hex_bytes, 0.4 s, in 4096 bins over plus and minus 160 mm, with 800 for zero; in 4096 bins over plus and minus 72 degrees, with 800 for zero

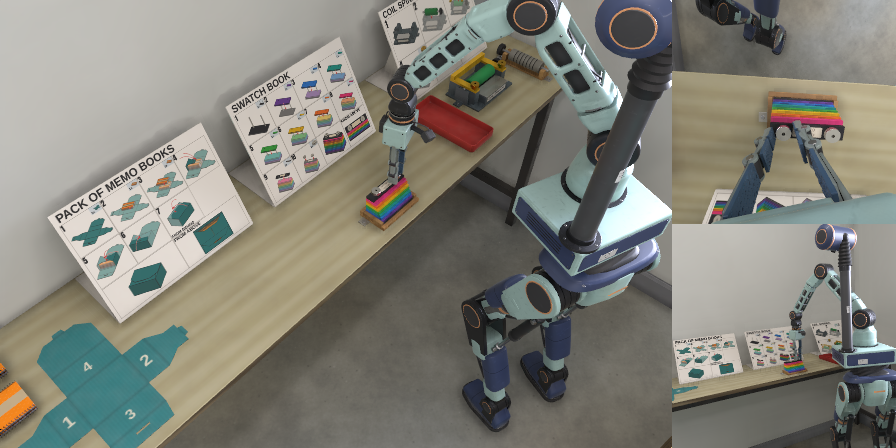R 150 1193 1210, -1 100 -1, -41 -1 -91, 34. Base. Camera 1292, -1 76 65, 100 1 0

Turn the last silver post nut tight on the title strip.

7FA7FC7F6805801256C19800800800
